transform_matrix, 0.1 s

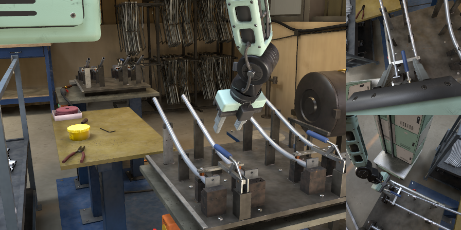R 655 351 884, -4 60 -80, 100 8 1, 50. Camera 292 -483 1158, 24 94 -26, 97 -26 -2
matrix: -0.064 0.997 -0.040 0.655 0.800 0.075 0.595 0.351 0.597 0.006 -0.803 0.884; gripper: 0.050

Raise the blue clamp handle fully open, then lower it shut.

matrix: -0.063 0.997 -0.055 0.657 0.771 0.083 0.632 0.328 0.634 -0.002 -0.773 0.919
